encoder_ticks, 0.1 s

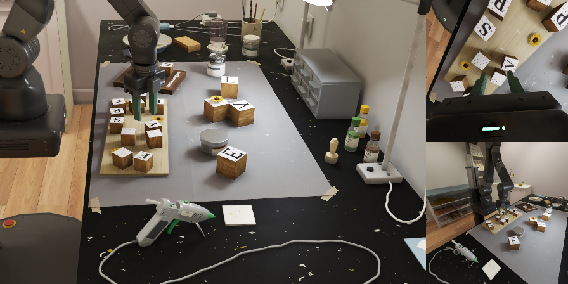R joints 9 30 110 1 40 39, 412 -119 98, 0 1 -100, 75 66 1, 46. Torso joints 416. Base. Camera 371 -1443 764, 15 86 -49, 99 -15 5
2149,2394,3299,2057,2500,2491,46,416,0,0,2048

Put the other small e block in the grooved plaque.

2253,2414,3261,2049,2515,2308,46,416,0,0,2048
